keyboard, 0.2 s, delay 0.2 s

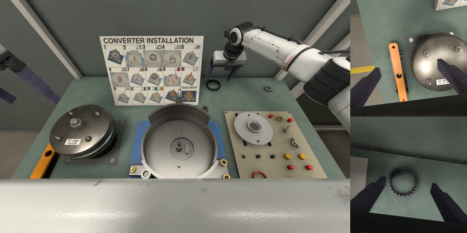R 229 471 545, 0 97 25, 100 0 -1, 102. L -436 302 259, 0 100 0, 100 0 -1, 128. Base. Head 0 57. Camera 515, 0 84 54, 100 0 0

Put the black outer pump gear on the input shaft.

R> a2 w1
